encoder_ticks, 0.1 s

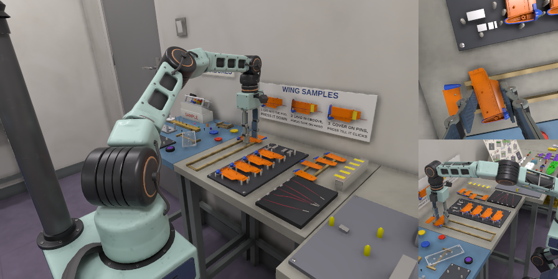R joints -40 64 -52 52 45 81 89, 646 227 20, -1 -1 -100, -100 -5 1, 42. Torso joints 206. Base. Camera -116 -423 423, 59 71 -38, 75 -66 -7
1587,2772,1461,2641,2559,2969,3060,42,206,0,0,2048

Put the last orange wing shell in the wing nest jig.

1588,2769,1460,2639,2558,2973,3061,40,206,0,0,2048
